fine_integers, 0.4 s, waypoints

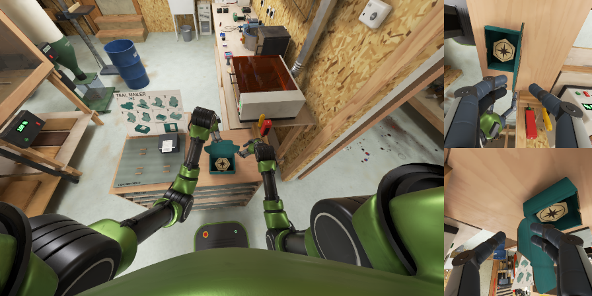R 547 -171 1007, 37 44 -82, -78 62 -3, 40, tips 0 -29 146, 12 28 147, -12 28 147. L 573 -29 1126, 1 -25 -97, 100 0 1, 35, tips 0 27 145, 12 -26 146, -12 -26 146. Base. Camera 104 -8 1761, 52 -5 -85, -9 -100 0
54705,-17068,100692,-11259,22973,3228,4024,0,-2906,14554,1151,2821,14670,-1152,2835,14673,57298,-2892,112577,20804,20870,-2562,3525,0,2661,14508,1152,-2571,14638,-1151,-2576,14626,0,0,0

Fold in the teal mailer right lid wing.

54975,-16909,100941,-11094,22753,3027,4039,0,-2865,14579,1152,2812,14694,-1151,2828,14690,57155,-2898,106427,20816,20812,-2450,2120,0,1829,14527,1151,-1703,14657,-1151,-1704,14647,-2,1,0
